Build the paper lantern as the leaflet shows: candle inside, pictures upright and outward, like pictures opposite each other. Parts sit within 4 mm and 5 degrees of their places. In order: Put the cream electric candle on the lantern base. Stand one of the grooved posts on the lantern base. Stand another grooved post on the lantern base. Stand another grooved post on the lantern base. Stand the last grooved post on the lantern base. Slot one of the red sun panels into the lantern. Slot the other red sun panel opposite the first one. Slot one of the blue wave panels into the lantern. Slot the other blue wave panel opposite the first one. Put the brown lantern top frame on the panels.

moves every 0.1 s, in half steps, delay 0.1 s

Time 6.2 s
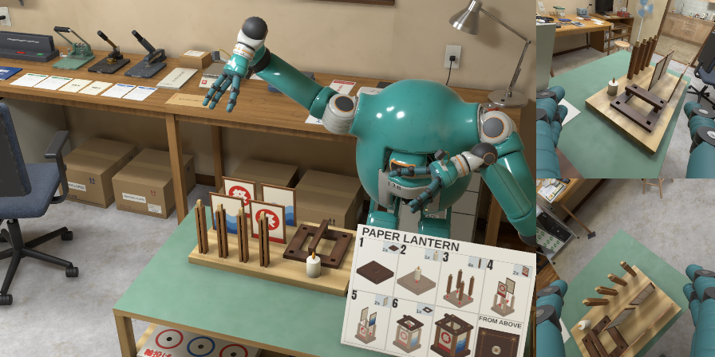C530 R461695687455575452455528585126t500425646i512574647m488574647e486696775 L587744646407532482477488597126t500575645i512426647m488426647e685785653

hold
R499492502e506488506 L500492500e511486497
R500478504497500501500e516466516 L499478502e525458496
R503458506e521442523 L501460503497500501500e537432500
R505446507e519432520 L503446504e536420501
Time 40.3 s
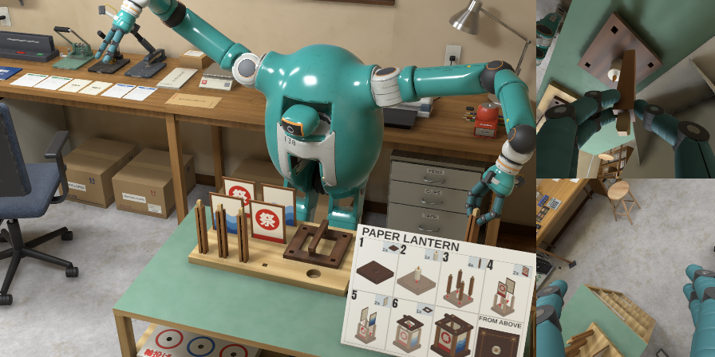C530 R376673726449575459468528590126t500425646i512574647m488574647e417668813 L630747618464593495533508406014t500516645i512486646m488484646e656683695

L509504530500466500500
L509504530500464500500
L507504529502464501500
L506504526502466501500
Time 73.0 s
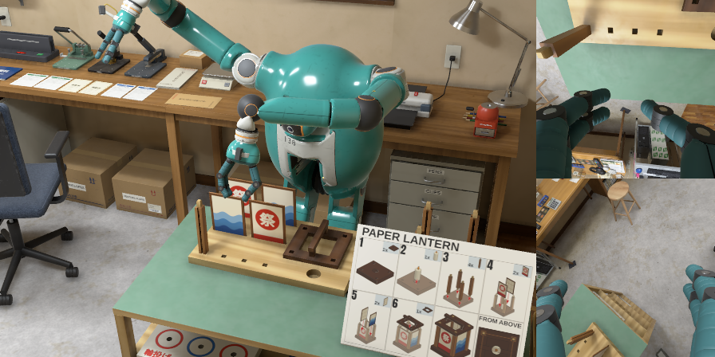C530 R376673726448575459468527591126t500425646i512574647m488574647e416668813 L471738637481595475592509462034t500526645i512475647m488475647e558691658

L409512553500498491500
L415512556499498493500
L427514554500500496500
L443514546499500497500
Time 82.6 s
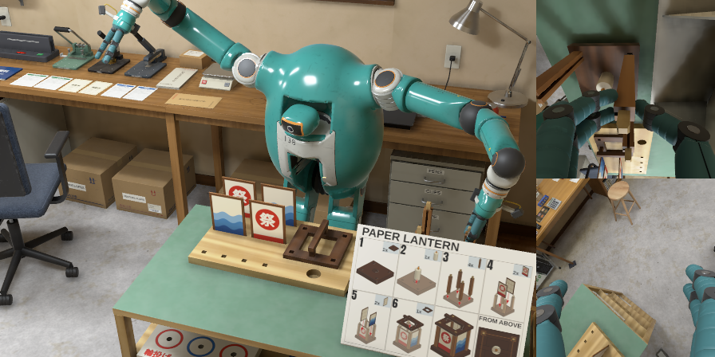C530 R376673726449575459468528591126t500425646i512574647m488574647e417668813 L621751601479597513457503410016t500516645i512483646m488484646e636702667

L499514502
L500514500
L500508500
L500504500
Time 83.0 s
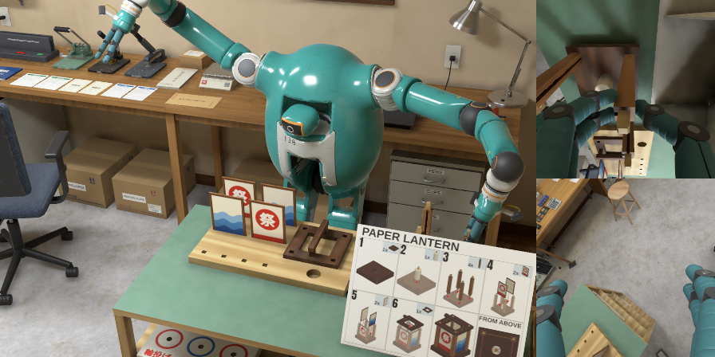C530 R376673726449575459468528591126t500425646i512574647m488574647e417668813 L621754601479597513457503410016t500516645i512483646m488484646e636703668

hold
hold
L500508500
L500516500
L500516500
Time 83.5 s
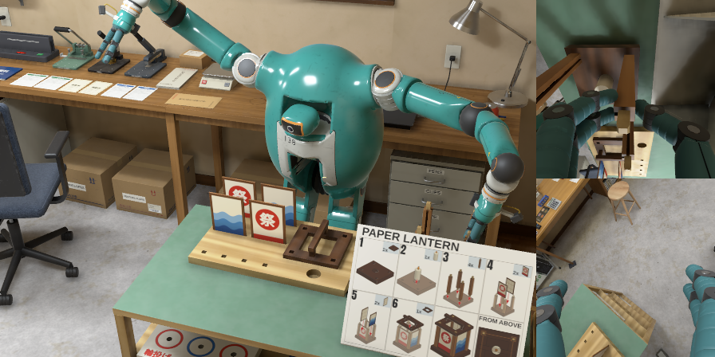C530 R376673726449575459468528590126t500425646i512574647m488574647e417668813 L621755601479597513457503410016t500516645i512483646m488484646e636703668

L500512500t500486495i500513495m500511496
Lt500495499i500504499m500504499
Lt500501500i500499500m500499500
L500504500t500502500i500498500m500498500
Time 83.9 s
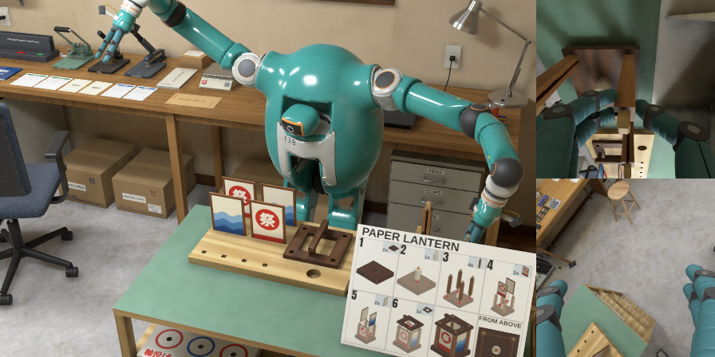C530 R376673726449575459468528590126t500425646i512574647m488574647e417668813 L621757601478597513457503410017t500517645i512483646m488483646e636704668

Lt500503500i500497500m500497500
Lt500504500i500496500m500496500
Lt500505500i500495500m500495500
hold
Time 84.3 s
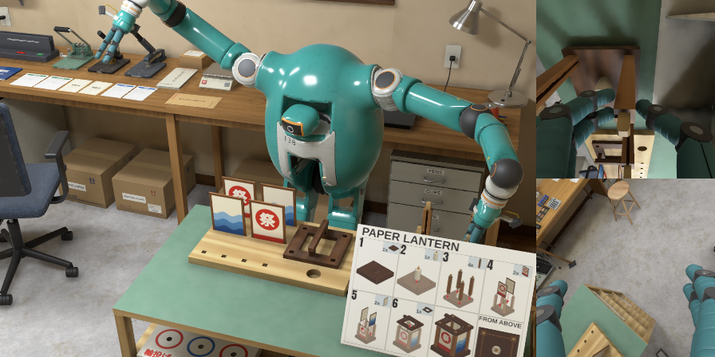C530 R376673726449575459468527591126t500425646i512574647m488574647e417668813 L621758601479597514457503410024t500520645i512480647m488480647e636705668

Lt500503500
hold
L500496500
L500478500
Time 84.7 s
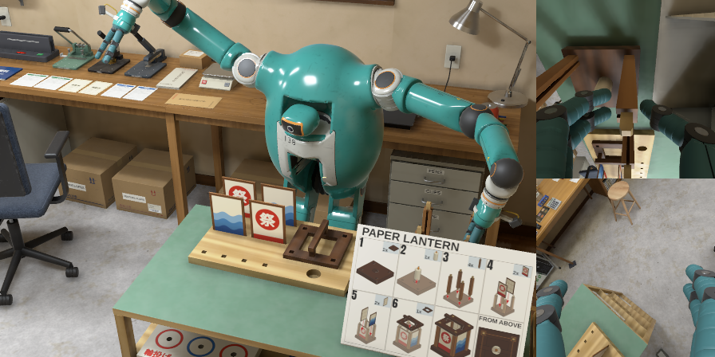C530 R376673726449575459468528590126t500425646i512574647m488574647e417668813 L621758601479597513457503410032t500525645i512476647m488476647e636705668

L500456500t500496500i500504500m500504500
L497440501t500495500i500505500m500505500
L488438505498500499500t500495500i500505500m500505500
L461452517496500495500t500496499i500503499m500503499
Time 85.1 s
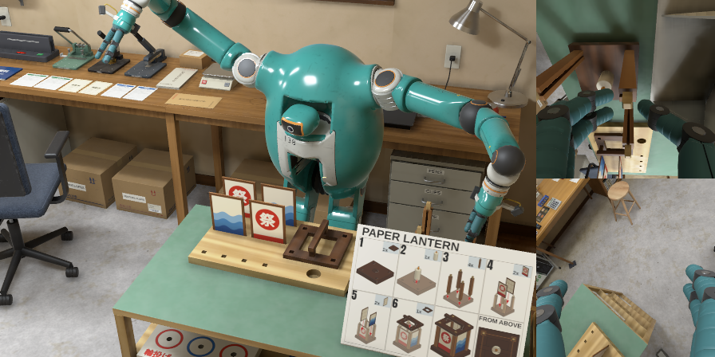C530 R376673726449575459468528591126t500425646i512574647m488574647e417668813 L621748601479597513457503410025t500521645i512480647m488480647e636701667

L434466530493498492500t500489496i500508497m500508497
L418478537486498488500t500497499i500503499m500503499
L413482541480498487500t500494498i500505499m500505499
L412486543473496487500t500505503i500497502m500497502
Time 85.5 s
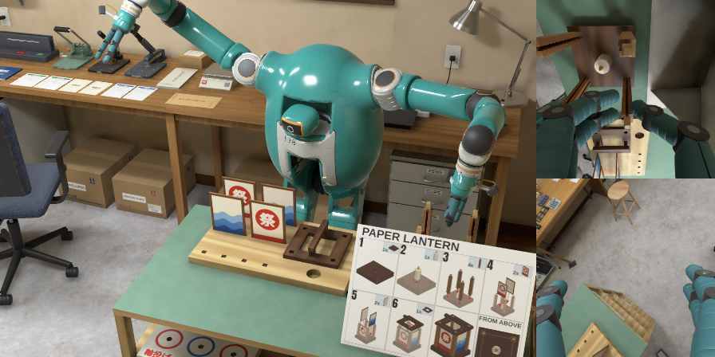C530 R376673726449575459468527591126t500425646i512574647m488574647e417668813 L606741607486599504458498409012t500514643i512485645m488485645e641697672

L413488541469496490500t500505502
L412490543468498492500
L410494547467498493500
L409496546471496498500m500499500
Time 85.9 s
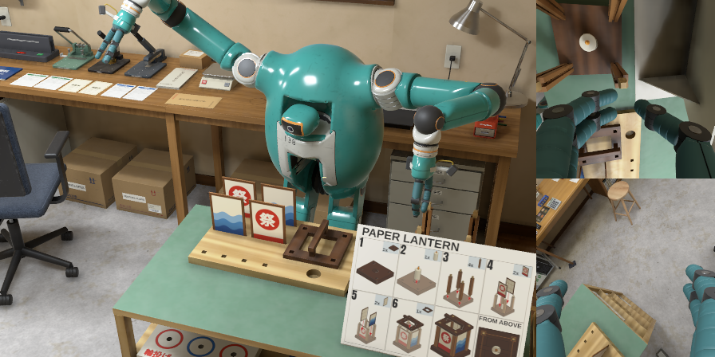C530 R376673726449575459468527591126t500425646i512574647m488574647e417668813 L587738616495598481459480411019t500519645i512483647m488483647e645693677

L408498547478498502500
L406502547490500506500
L406504547500500509500e458512461
L406506547503500511500
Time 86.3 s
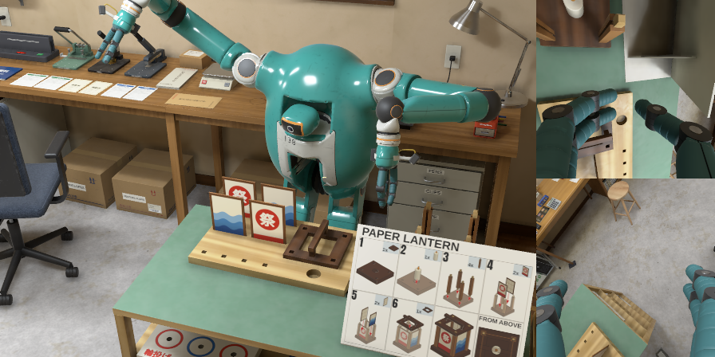C530 R376673726448575459468527591126t500425646i512574647m488574647e417668813 L567738626494594468461468414020t500519645i512483647m488482647e641695672

L408506547504500509500
L410508547504500509500
L409512546505500507500
L409514546513500505500
